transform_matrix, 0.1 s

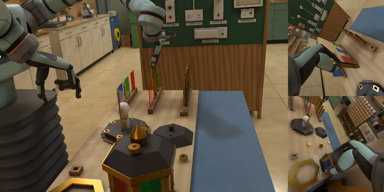R 410 -250 289, 0 0 -100, 80 60 0, 40, tips 13 3 104, 13 75 105, 5 37 62. L 524 216 241, -20 0 -98, -1 -100 0, 0, tips 12 -28 104, 14 -44 105, 5 -37 53. Base. Camera 731 -760 491, -24 91 -35, 97 22 -8
right matrix: -0.601 0.799 0.001 0.410 0.799 0.601 0.001 -0.250 0.001 0.001 -1.000 0.289; gripper: 0.040; thumb: 0.013 0.003 0.104; index: 0.013 0.075 0.105; middle: 0.005 0.037 0.062
left matrix: 0.979 -0.008 -0.205 0.524 -0.008 -1.000 0.002 0.216 -0.205 0.000 -0.979 0.241; gripper: 0.000; thumb: 0.012 -0.028 0.104; index: 0.014 -0.044 0.105; middle: 0.005 -0.037 0.053
base: 0.000 0.000 0.000

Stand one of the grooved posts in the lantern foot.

right matrix: -0.601 0.799 0.001 0.410 0.799 0.601 0.001 -0.250 0.000 0.001 -1.000 0.289; thumb: 0.013 0.003 0.105
left matrix: 0.967 0.145 -0.208 0.514 0.142 -0.989 -0.029 0.207 -0.210 -0.002 -0.978 0.246; thumb: 0.014 -0.038 0.101; index: 0.016 -0.034 0.102
